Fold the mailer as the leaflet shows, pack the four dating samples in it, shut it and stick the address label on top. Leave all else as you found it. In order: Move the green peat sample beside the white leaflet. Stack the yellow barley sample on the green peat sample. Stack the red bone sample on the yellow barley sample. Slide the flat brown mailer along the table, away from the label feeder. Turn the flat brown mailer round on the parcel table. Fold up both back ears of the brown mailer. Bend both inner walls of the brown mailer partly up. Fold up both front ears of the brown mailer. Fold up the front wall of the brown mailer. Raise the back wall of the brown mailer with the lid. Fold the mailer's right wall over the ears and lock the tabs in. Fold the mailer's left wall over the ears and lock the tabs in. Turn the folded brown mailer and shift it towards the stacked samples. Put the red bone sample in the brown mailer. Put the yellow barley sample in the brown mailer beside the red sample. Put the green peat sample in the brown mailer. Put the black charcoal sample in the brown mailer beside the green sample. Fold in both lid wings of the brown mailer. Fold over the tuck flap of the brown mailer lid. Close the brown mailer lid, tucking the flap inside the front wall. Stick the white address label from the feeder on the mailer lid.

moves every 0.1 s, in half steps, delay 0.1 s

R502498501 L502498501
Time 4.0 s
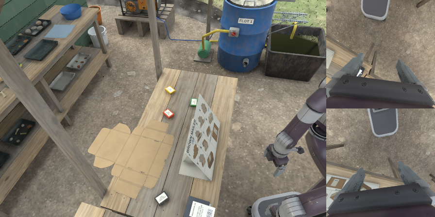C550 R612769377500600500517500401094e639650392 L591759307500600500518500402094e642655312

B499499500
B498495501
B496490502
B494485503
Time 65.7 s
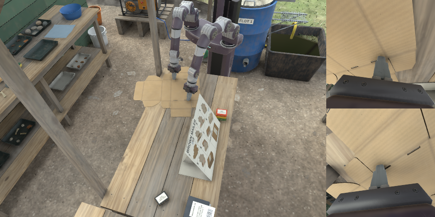C550 R498821600496600492587500450000e512702634 L523821539484597480579501439000e557706578

R533508516506498497500 L571512532516496488500
R532508508 L566512525515496490500
R528508504 L557512517509496491500
R519508503503500499500 L538510514506498494500
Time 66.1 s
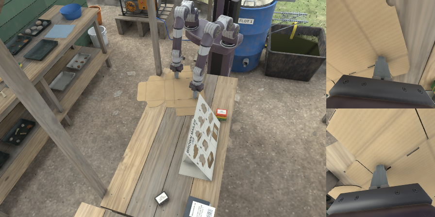C550 R504821602497600494587500451000e515701634 L535821545491599488581501441000e561703577

L520510509
hold
hold
L496488495501502498500
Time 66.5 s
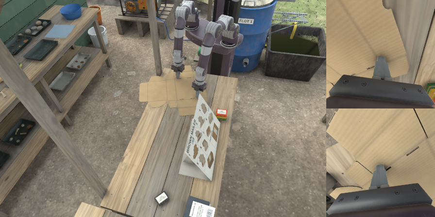C550 R506821602497600496587500451000e516701633 L539821546492599490581500442000e563702576

L478470486497506501500
L445470463494508503500
L420488450496506503500
L408496443496506503500
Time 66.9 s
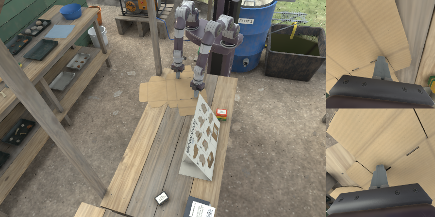C550 R506821602497600496587501451000e516702633 L534817542491599489579500439000e562701577

L406500442494506503500
L417508448494506503500
L429516454495506504500
L459528475497504505500
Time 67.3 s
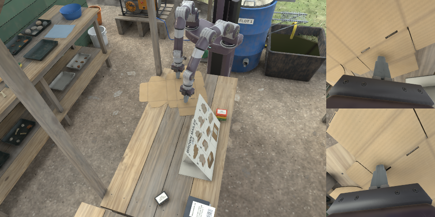C550 R506821602497600496587500451000e516701633 L514818530490599487577499436000e554713575

R503506504 L488536493498502504500
R498506508 L519524506499498502500
R494508515 L543522512501496498500
R494508519501498498500 L567522519505492496500
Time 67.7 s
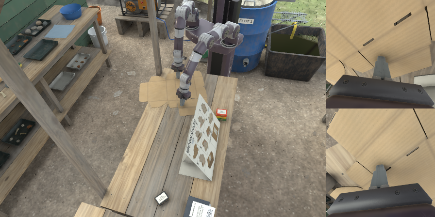C550 R506821603497600495587500451000e516701633 L510821527487598485576500435000e552719574

R497508521 L582524525506490494500
R504508525 L590522531507490492500
R511508526 L594522536508490490500
R514508524504498502500 L591522534507490492500
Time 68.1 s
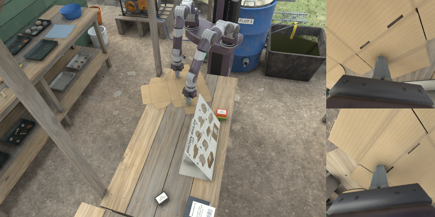C550 R505821606498600495587499451000e515700635 L523821530489598487580501440000e558712573

R517508519 L589520533507490492500
R520508509503498499500 L591520529509490491500
R520508497 L589520521508490493500
R521508486e507508495 L590520515507490492500e531496476
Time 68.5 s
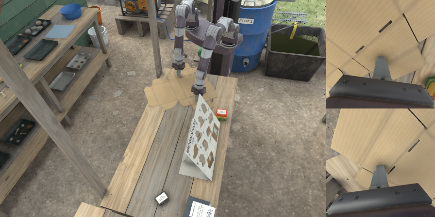C550 R508821609498600496588500453000e517699635 L539821536492599489584501446000e565705572

R524508477 L592518512507490492500
R501500498 L502500496500500500510
L499500497500500500505
hold
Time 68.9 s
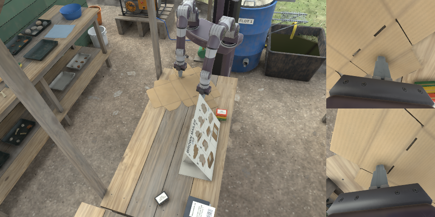C550 R510821607498600497588501453000e519700634 L547821536494599491586501449006e569704571

hold
hold
R505504496 L520504509500498500500
R508506490 L538508514501496498500
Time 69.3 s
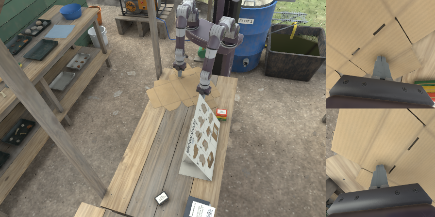C550 R510821607498600497588500453000e518700635 L547821536494599491586501449000e569704571

R510508482 L553510515504494497500
R510508478 L561510518504494497500
R513508473 L566510518504494497500
R512508470 L567510516506494497500
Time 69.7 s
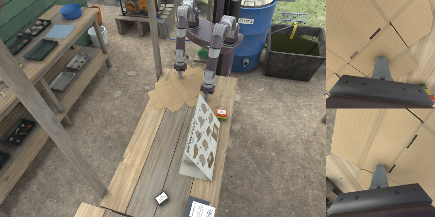C550 R511821605498600497588500453000e519701633 L556821538495599491588500452000e573702570

R512508470498498499500 L565510515506492497500
R512508470 L565510515505492496500
R513508468 L565510515504494497500
R513506468 L565510515504494497500
